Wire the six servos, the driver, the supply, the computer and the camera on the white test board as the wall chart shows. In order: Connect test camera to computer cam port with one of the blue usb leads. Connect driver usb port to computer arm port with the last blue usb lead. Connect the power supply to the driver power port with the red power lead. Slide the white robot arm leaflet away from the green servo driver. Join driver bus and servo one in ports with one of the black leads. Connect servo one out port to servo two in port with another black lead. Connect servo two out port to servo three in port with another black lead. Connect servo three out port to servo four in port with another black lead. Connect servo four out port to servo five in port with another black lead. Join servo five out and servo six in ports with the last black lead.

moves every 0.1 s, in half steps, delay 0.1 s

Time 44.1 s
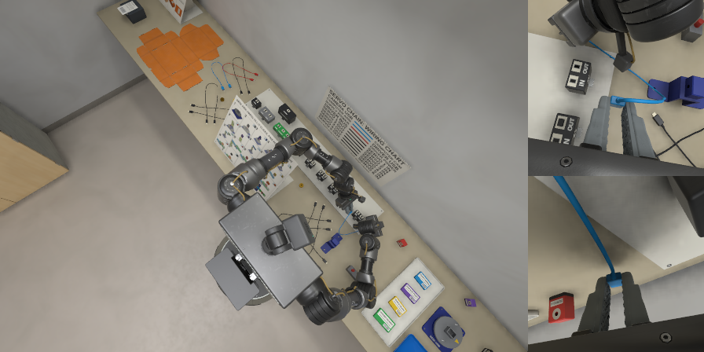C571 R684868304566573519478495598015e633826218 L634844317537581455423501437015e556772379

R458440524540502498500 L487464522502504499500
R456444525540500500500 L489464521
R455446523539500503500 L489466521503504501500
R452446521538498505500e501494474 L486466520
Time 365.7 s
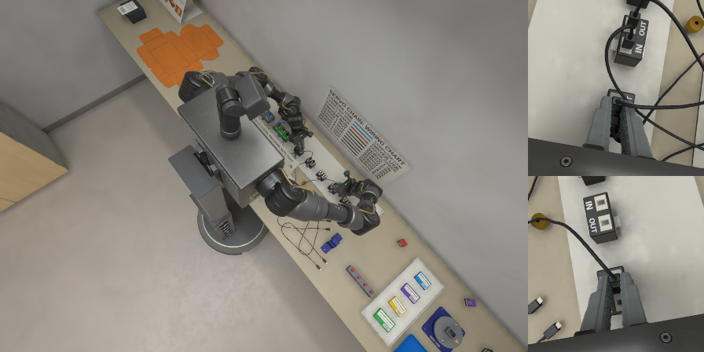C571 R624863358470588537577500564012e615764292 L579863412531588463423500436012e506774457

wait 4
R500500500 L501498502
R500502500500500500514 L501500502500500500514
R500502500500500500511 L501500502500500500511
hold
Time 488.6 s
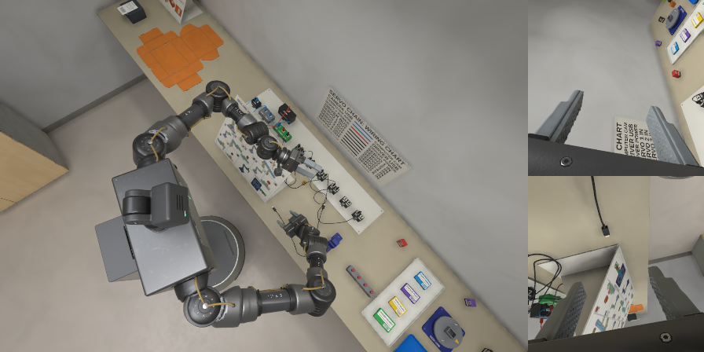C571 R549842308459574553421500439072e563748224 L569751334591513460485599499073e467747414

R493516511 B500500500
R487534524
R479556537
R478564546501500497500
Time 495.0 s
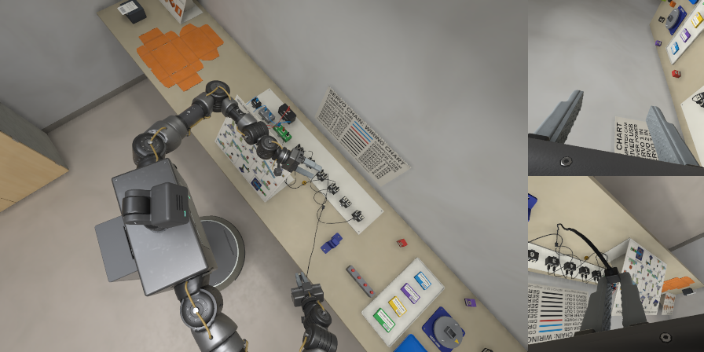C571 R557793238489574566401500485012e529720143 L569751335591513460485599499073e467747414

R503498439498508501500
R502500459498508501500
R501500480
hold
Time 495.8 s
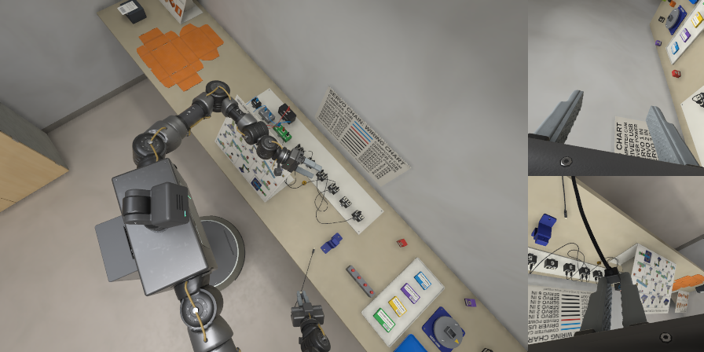C571 R557792223495574567400500493012e517722136 L569751335591513460485599499073e467747414

hold
R498500501
hold
hold
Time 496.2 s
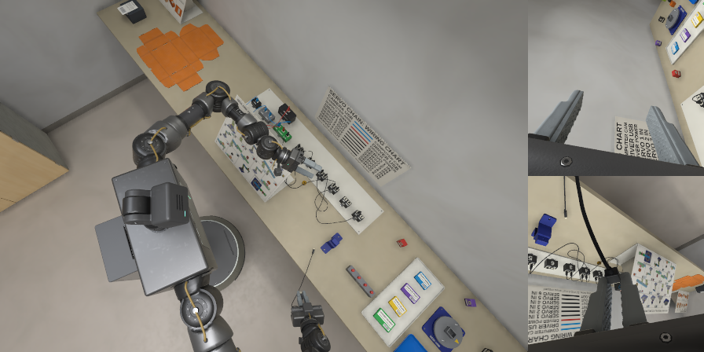C571 R557792223495574567400500493012e517722136 L569751335591513460485599499073e467747414

hold
R500496500 L499500498
R502478506503502503500 L500506494
R505460513506506506500 L502514489500502500500
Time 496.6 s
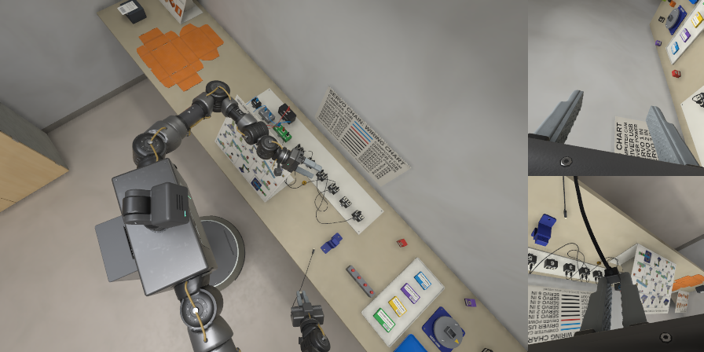C571 R557792223495574567400500493012e517722135 L569751334591513460485599499073e467747414

R510464526512514515500 L504524482
R514482538515520522500 L504528477501502497500
R518500544518524525500 L503532473501504497500
R519506546520524525500 L505532473
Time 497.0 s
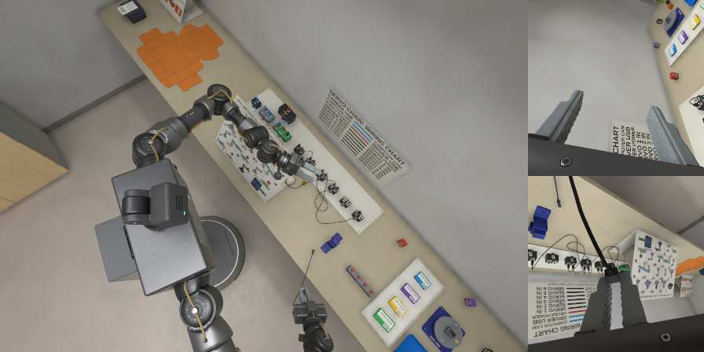C571 R559786228494569572400490501012e518721136 L570755331590513459485599499073e469750412

R519508546520526527500 L503532473500502500500
R518508544520526527500 L502530471500502500500
R518508543520526525500 L501532474
R518508543520524525500 L503530473499502498500
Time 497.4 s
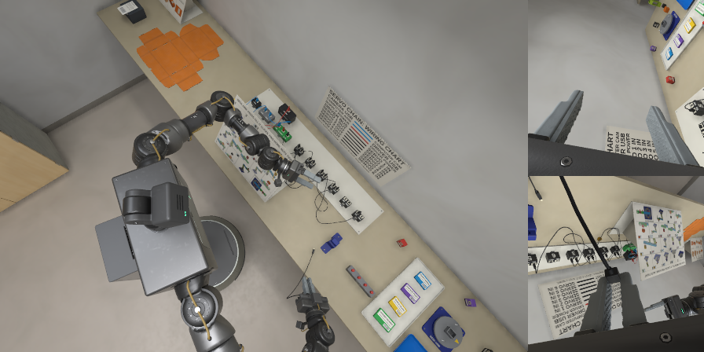C571 R563788238495558582406471515012e523722139 L571762325589513457486599500073e471756408

R520510544520526525500 L503532473
R523510545520526525500 L503532473
R520508544520526525500 L501532472500502500500
R520508544520526527500 L501532474e508522480
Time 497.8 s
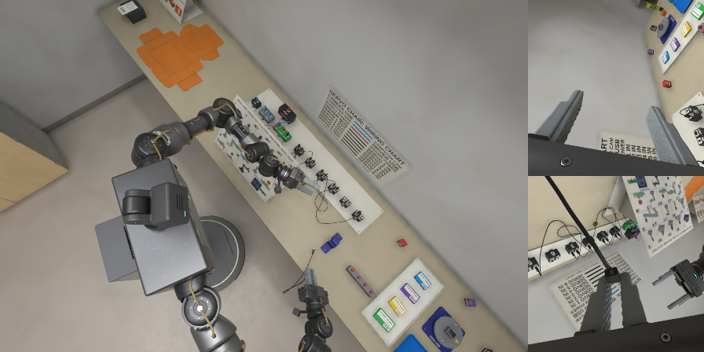C571 R567790246501546589416452526012e528724143 L571768320589512456487599500073e472762403

R519510542520526527500e531518527 L499532475e507522478
R521510541520526525500 L499530475499500498460e506524476
R521508541519524523500 L501530474499500498460
R520510544520524525500 L501532472500500500460
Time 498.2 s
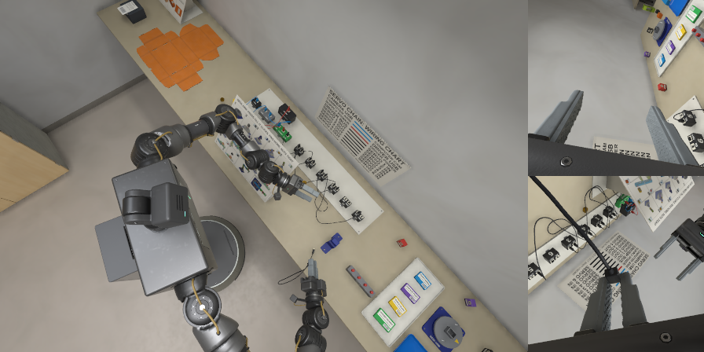C571 R571791255509534593432434531012e534728148 L572775315589512456487599500073e473767399

R521508541520526525500 L499530475500498500464
R521510541520526527500 L499532475
R521510541520524525500 L499532475
R521510541520524525500 L499532475500498500500
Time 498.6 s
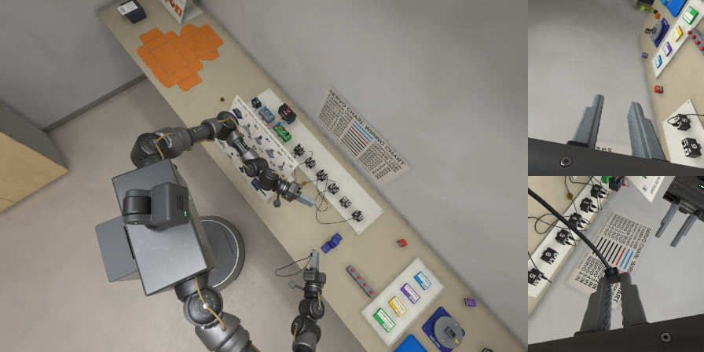C571 R575793264520524595451419531012e540735155 L572781309589511456487599500028e474772393

R521510541518526525500 L497534475
R521510539518526525500 L497532475498498501500
R521510539520524525500 L497532475499498503500
R521510539520524527500 L497532474499496503500
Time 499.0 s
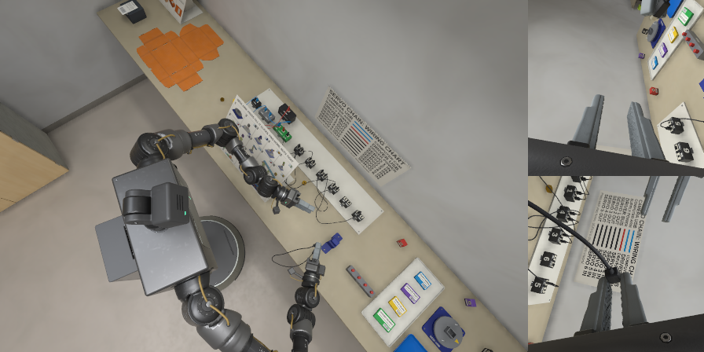C571 R580795272533517593471408527012e544743162 L572788304590511457487599500028e474778388

R523510539520524525500e519538546 L499532475
R523512539518526525500e517538547 L499532475501496502500
R521512541518526525500 L506530476
R521512539518524525500 L513524476
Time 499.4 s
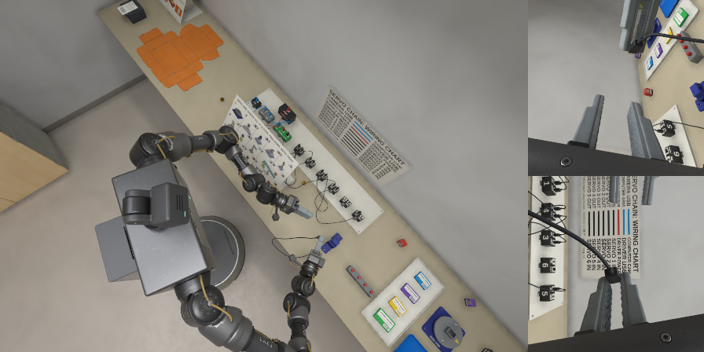C571 R584798280546511588492402516012e547751170 L572794299590513459486599499028e474782381

R519510534516522522500 L518518481
R516508526513518519500 L520510484
R511506519509514514500 L517504489500498500500
R507504512507510508500 L512502493
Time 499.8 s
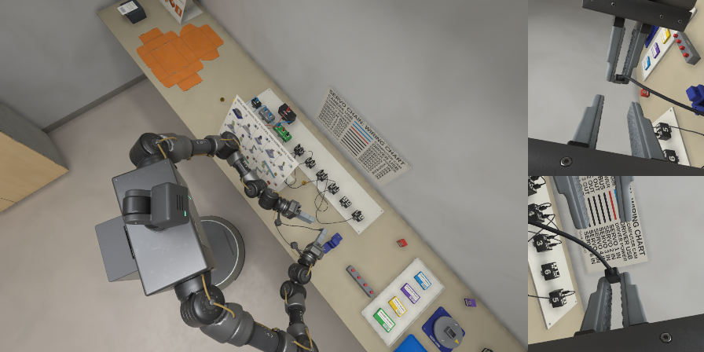C571 R588800287557510582510401505012e548759179 L575799295591513460485599499028e476784376

R503502508 L506502498
R501500502501502502500
hold
hold
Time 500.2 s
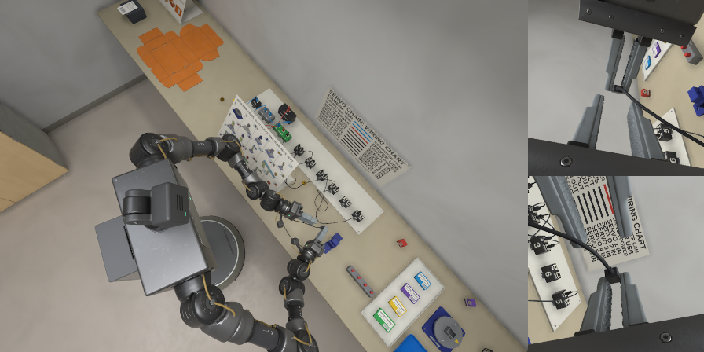C571 R589801289560510579514401501012e549761181 L577799294591513460485599499028e477784374

hold
L500500500
hold
L504500499
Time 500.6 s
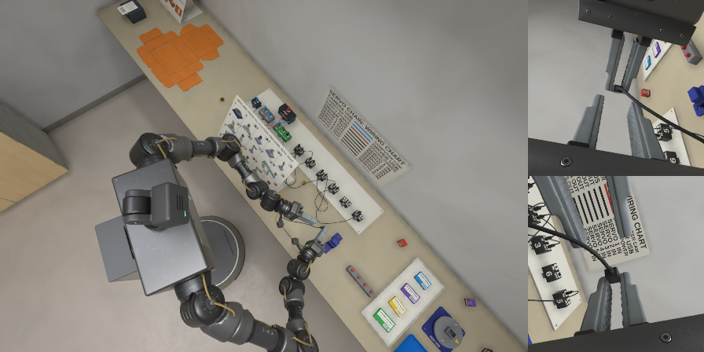C571 R589801289560510579515401501012e549761181 L577799294591513460485599499028e477784374

L512502493e512492493
L519504489
L525506487500502500500
R500500500 L523506487
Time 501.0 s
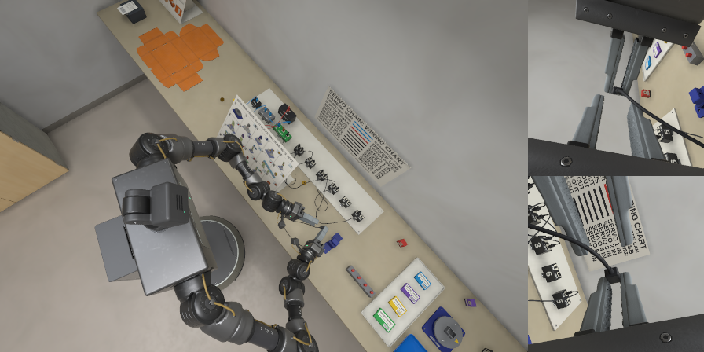C571 R589801289560510579515401501012e549761181 L579799293591513460485599499028e479783372

L522502490
L518502491
L515502495
L509500497
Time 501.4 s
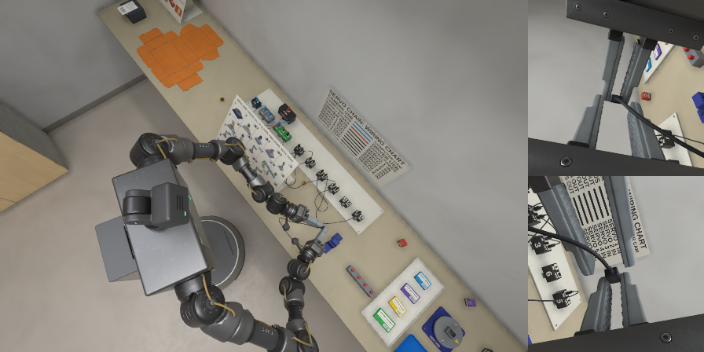C571 R589801289560510579515401501012e549761181 L584800291591513460485599499028e482783369

L506500498
hold
hold
L498500501500500500472
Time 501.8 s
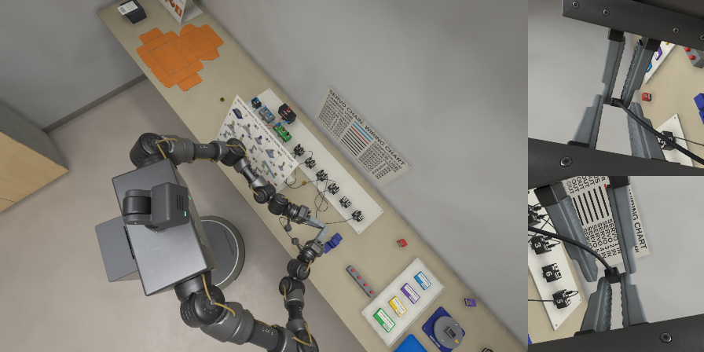C571 R589801289560510579515401501012e549761181 L585800290590513459485599499028e483782367

hold
hold
hold
hold
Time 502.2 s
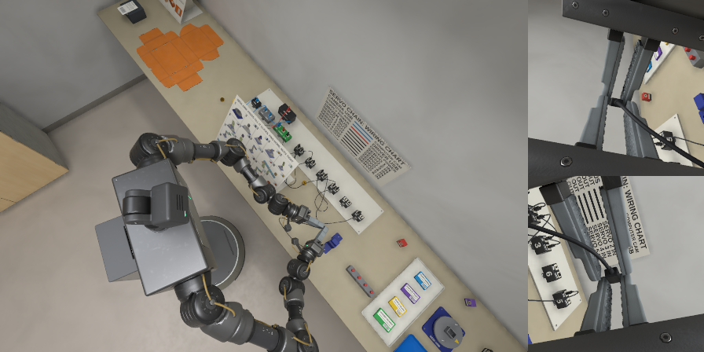C571 R589801289560510579515401501012e549761181 L585800290590513459485599499013e483782367

hold
hold
hold
R500498500502500499514
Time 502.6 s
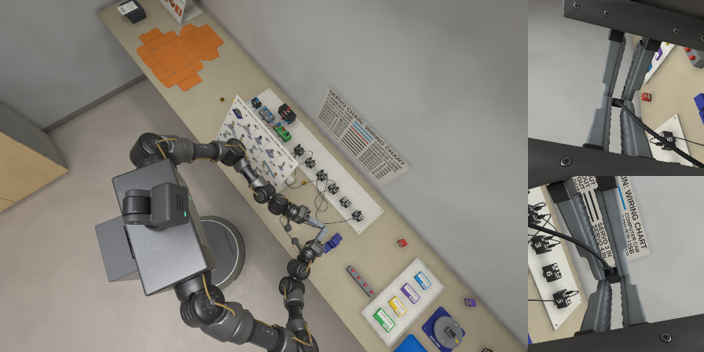C571 R589801289560510579515401502012e549761181 L585800290590513459485599499012e483782367

R500500500502500499512
hold
R498500501
R494498494 L491498505
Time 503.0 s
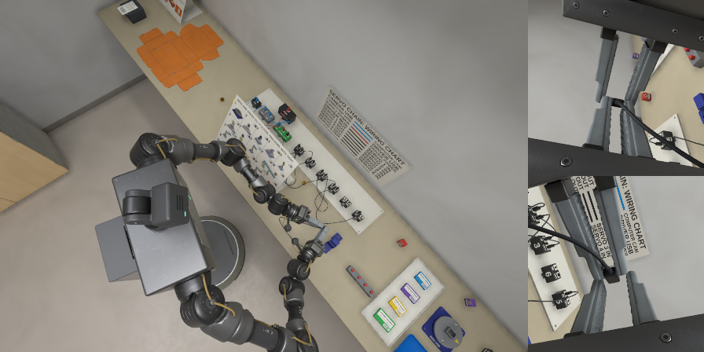C571 R589801289560509579514401501024e548761181 L585801290590513459485599499012e483782367

R478496476 L473498514499500503500
R465502468496500495500 L454504525499498509500
R455512482492500484500 L440516534494496519500
R455524510487498475500 L436530540491494529500
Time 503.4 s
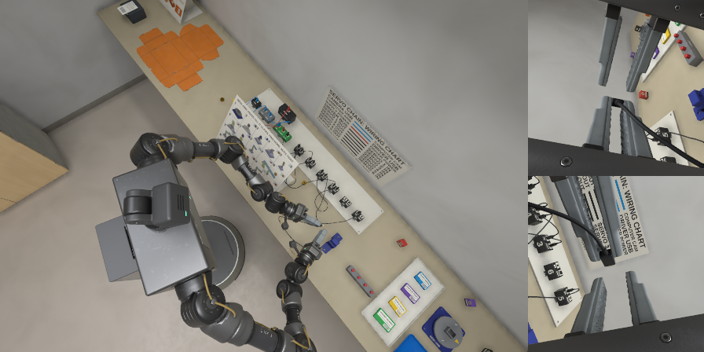C571 R586801285560510579514401502024e547761177 L580801293590515460482598498012e480783372

R462534537485500469500e494548547 L441542543491494533500
R472540553482502468500e496556565 L449546542491492535500
R477544559481504466500e492560573 L451546541492492537500
R479544554481506466500 L450546539492492537500
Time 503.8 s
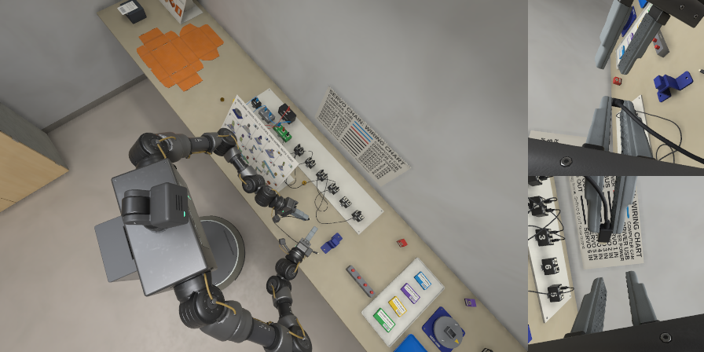C571 R578807290562506578494401512024e545770185 L568808301587532463462592491012e472784381

R478544551480506469500 L448542538490494538500e481484541
R478544546478508470500 L447544536490494538500e484482538
R482544545477512472500 L450540537491494535500
R485548540475514473500 L452542537491494535500
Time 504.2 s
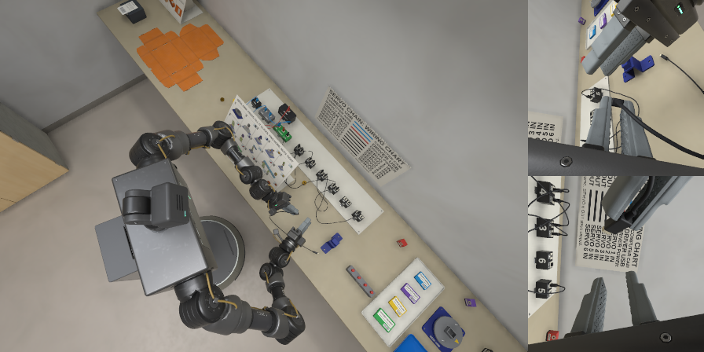C571 R574815301566502575473407526024e541781199 L558817308578551464441579483012e467782389

R488546532476514475500 L452540537491492535500
R492546524475514477500 L449542535492492537500
R493546517472516480500e461538544 L446540534492494537500
R498546511470516483540e458538537 L445542537492494537500
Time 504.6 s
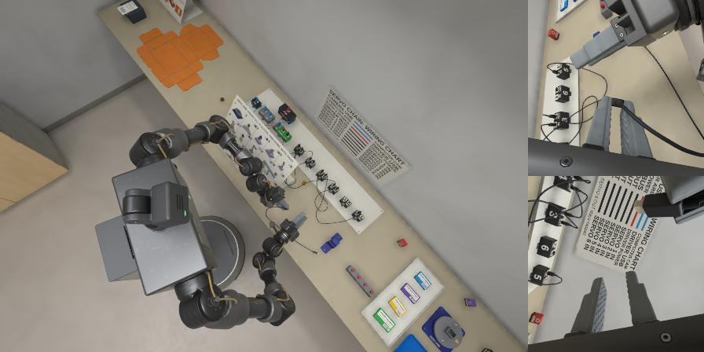C571 R571825308573502569460420544024e534791211 L548825316566566465425561475012e464780394

R501546504469516486540 L447542536492494537500
R505546496468516488540 L445542537490492538500
R507546489467516491530 L445540537490492538500
R509546484466514493500 L445540537490494538500
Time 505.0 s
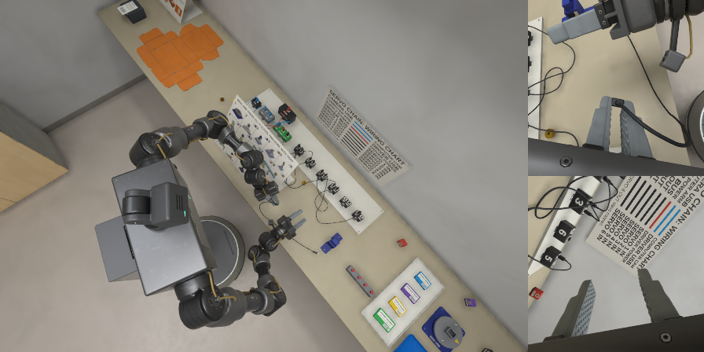C571 R572835309580507559458436565057e527797218 L536834323550579463414539468012e462777399

R513544476464514496500 L445540537492494537500
R515544471463514498500 L448538534491494535500
R516542469465512502500 L455532529492494531500
R517542466463510505500 L462526524494496525500
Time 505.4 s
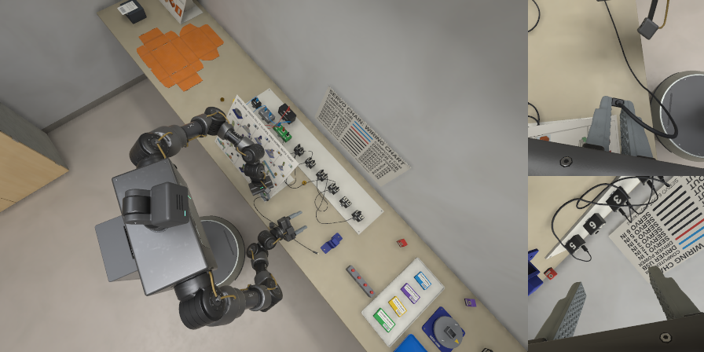C571 R574844305586517548463456582072e524799221 L525842331531586459409514462012e460775402

R521540463463510505500 L472518517496496518500
R521542458462508507500 L483510511498498511500
R521540458464506511500e521486486
R521536458466504512500e524484483
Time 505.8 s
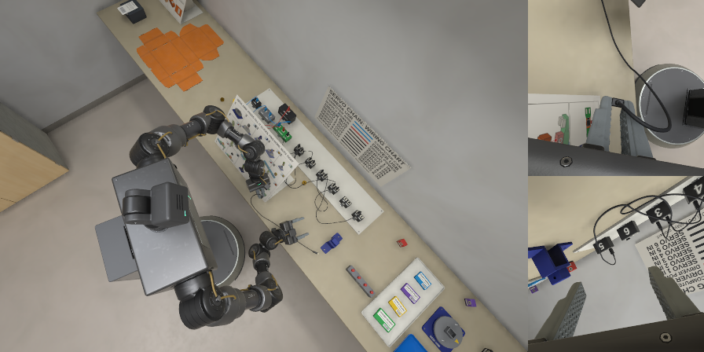C571 R578852297588531536470478593072e524799220 L519846335520588457409500459012e459775403

R517530466470502511500e520486484
R514526469476502509500e514490486
R510518480484502508500 Le503494503
R506512487489502506500
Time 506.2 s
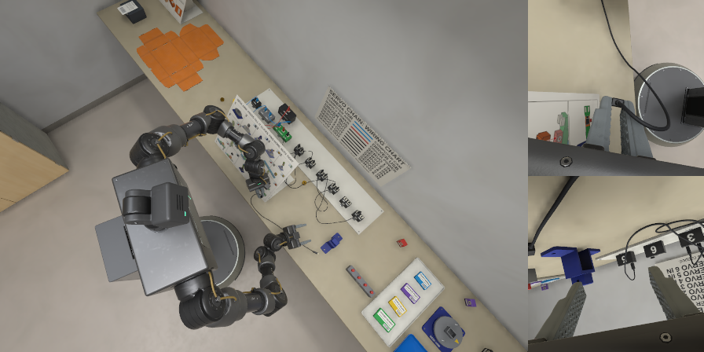C571 R582859290586543526473496596072e528796217 L519846335519588457409500459012e459775403

L500500500
R499502498
hold
hold
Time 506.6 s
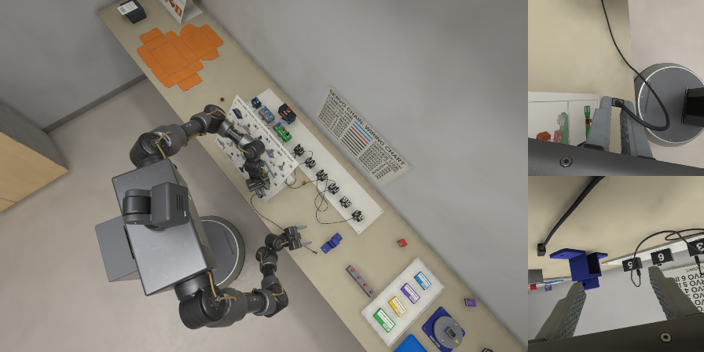C571 R583860288585547523474500596072e529795216 L519846335519588457409500459012e460774403

hold
R500498500
R504498501505504502500
R510496503512510504500
R515492505517516507500
R522490507523522511500
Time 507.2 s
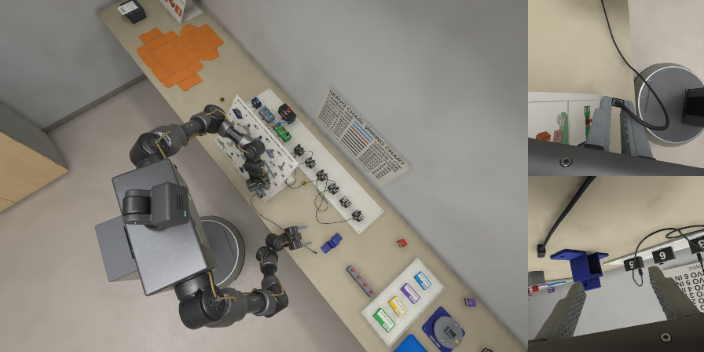C571 R583860288585547522477496597072e529796216 L519846335519588457409500459012e460774403

R527488509530530513500e501500515
R532486507537536514500e502498518
R537482508543542514500e501500521
R539482503549548516500e497502520
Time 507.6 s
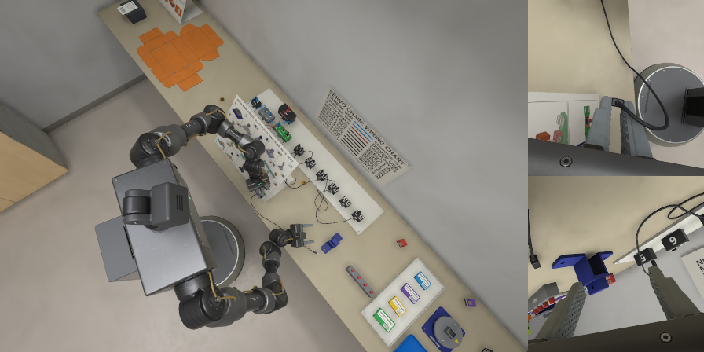C571 R589858290585550516497475597072e529796219 L519846335519588457409500459012e460774403

R539484501554554519500e496504523
R539482496558560519500e496502523
R538486493561566521500e496502523
R538488486563572520500e496500523
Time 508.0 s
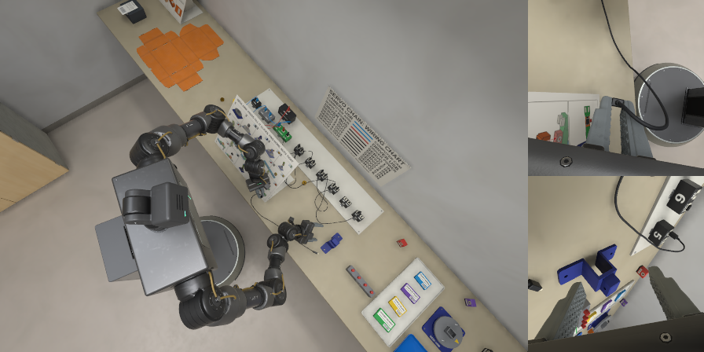C571 R597854290582557504535444575072e528796223 L519846335519588457409500459012e460774403

R532490482564574519500e496502523
R528494477564578519500e493502522
R522500473563582520500e493502522
R517504470563586520500e494502524
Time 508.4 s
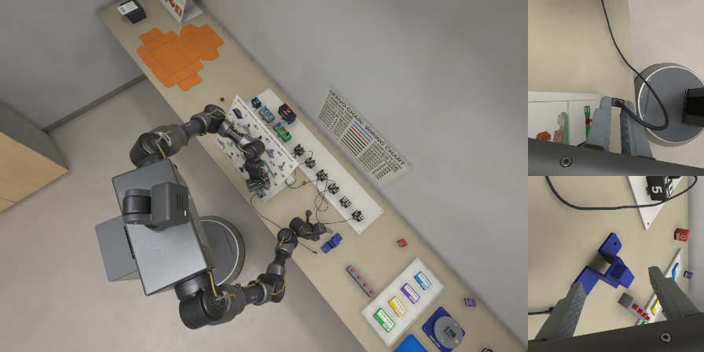C571 R604853287572569493569430518072e527797228 L519846335519588457409500459012e460774403

R510506469559588521500e493502522
R503510467556588520500e494502519
R495514468552588520500e493500517
R488520466548588521500e492502518
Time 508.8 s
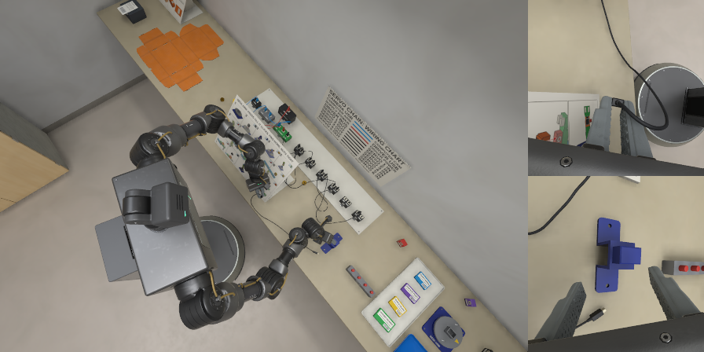C571 R606854281553584486567448447072e525797232 L519846335519588457409500459012e460774403

R483520470542586521500e492502518
R477522472538584522500e493504515
R474522475531578521500e494502513
R473522478526572520500e493502511
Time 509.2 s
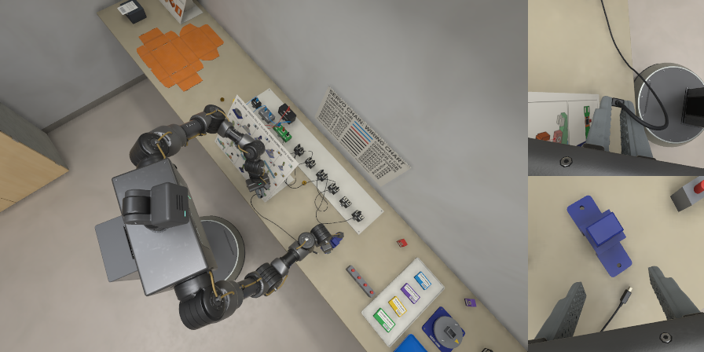C571 R603858275531594488526479406072e524798236 L519846335519588457409500459012e460774403

R470520483522566520500e493502511
R471518485519560518500e493502509
R472516487517554517500e493502509
R475514490512546517500e494502506
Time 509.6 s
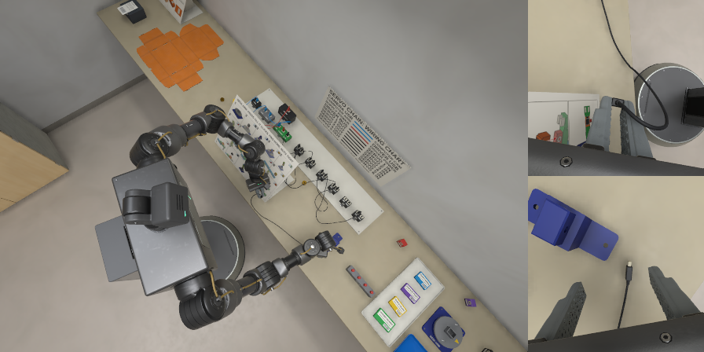C571 R597863271513599494480496402072e522798238 L519846335519588457409500459012e460774403

R478512491509536514500e498502505
R483510493506528511500e497502503
R486506497505518507500
R493504498502510506500
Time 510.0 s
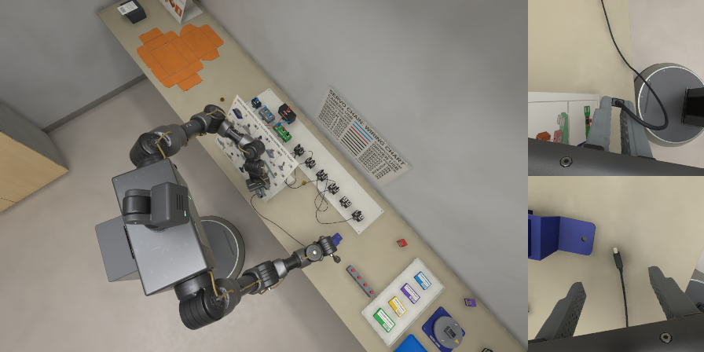C571 R593865269502600499454500411072e521799239 L519846335519588457409500459012e460774403

R498500501501504502500
hold
hold
hold
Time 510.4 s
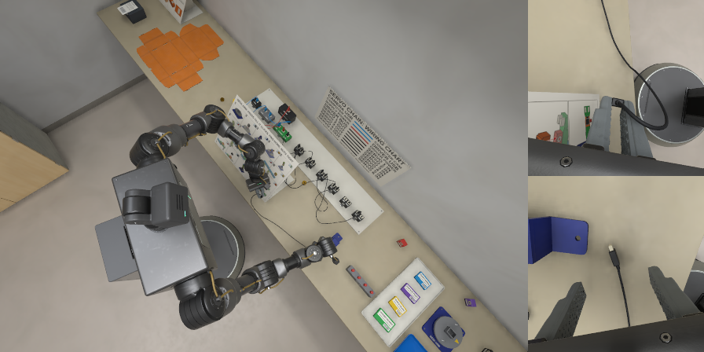C571 R592866269500600500450500413072e521799239 L519846335519588457409500459012e460774403

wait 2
Re497500510
hold
Re496496518
R500500500500500500460
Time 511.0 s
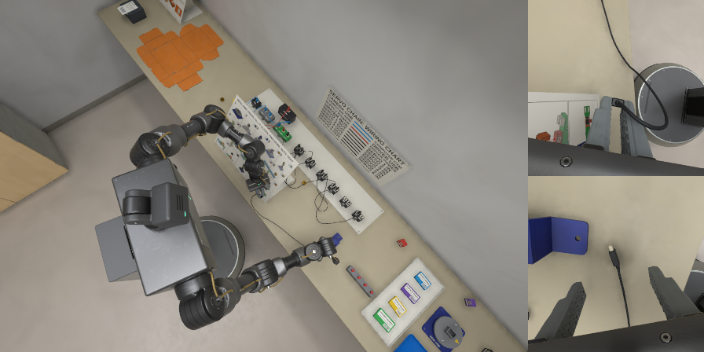C571 R592866269500600500450500413072e520799240 L519846335519588457409500459012e460774403

R497494503499494498460e494500513
R496486501498486494460e487508500
R495474504498476490466
R495468504497470486500
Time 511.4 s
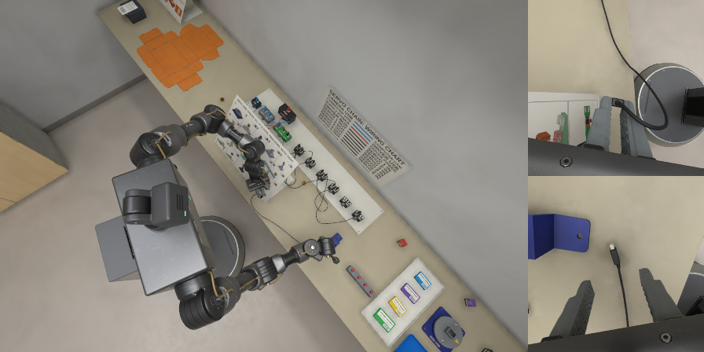C571 R591864269502600500454501411045e519799242 L519846335519588457409500459012e460774403

R494464506496464484500
R492464507496462484500
R492462507497462486500
R493464509495464487500
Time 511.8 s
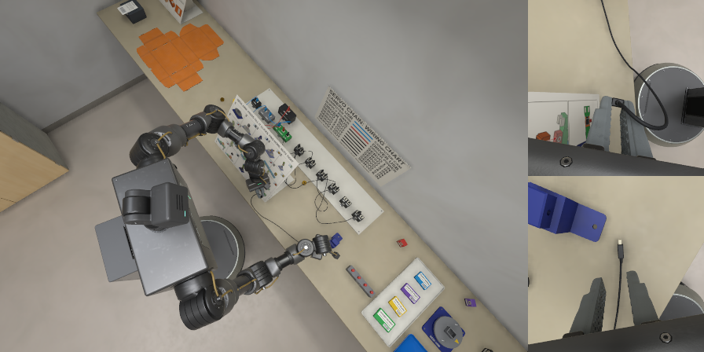C571 R590857270512599499477502403026e514803237 L519846335519588457409500459012e460774403

R491466510495464487500
R490466508495462487500
R490466508496462489500
R491466510496464489500
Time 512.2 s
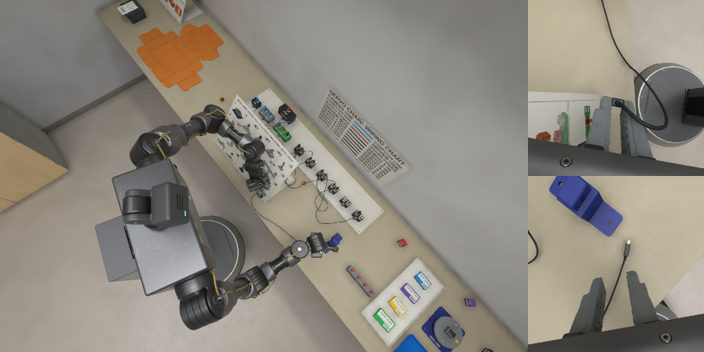C571 R588850272522598501503500400026e511806232 L519846335519588457409500459012e460774403

R488468509496462489500
R488470509495462487500
R490472508496462489500
R488472509494462489500
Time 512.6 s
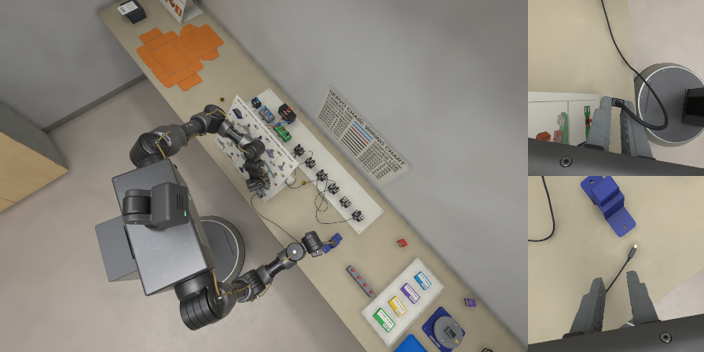C571 R586843274529596504529496404026e507807228 L519846335519588457409500459012e460774403

R488472509494462489500
R488476509494462489500
R490478508494462489500
R490480508492462490500
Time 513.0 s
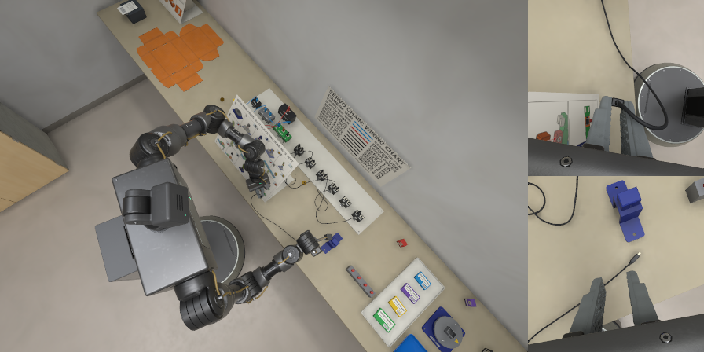C571 R584838276535593509553489416026e504809227 L519846335519588457409500459012e460774403

R488482509493462492500
R488484509493462492500
R489486506493462492500
R491490503491462493500
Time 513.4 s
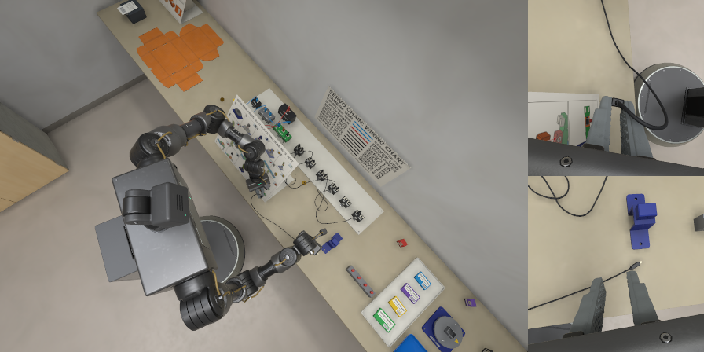C571 R582834277538592515572481434026e500810229 L519846335519588457409500459012e460774403

R491492505491462493500
R491494505491462493500
R493496505492462495500
R492500503490462495500
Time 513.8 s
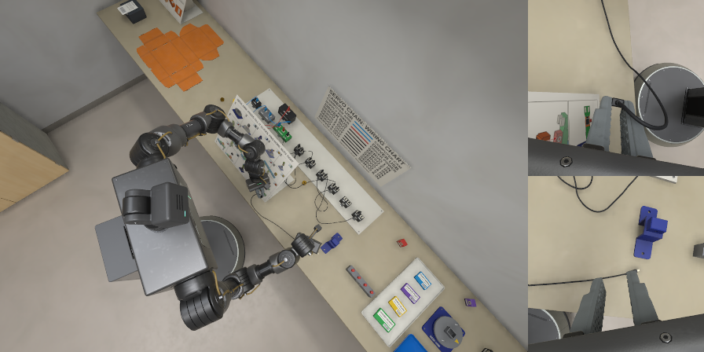C571 R580832278538591519586473457026e496811233 L519846335519588457409500459012e460774403

R494504502490462495500
R496506501490462495500
R498508501490462495500
R498512501489462498500
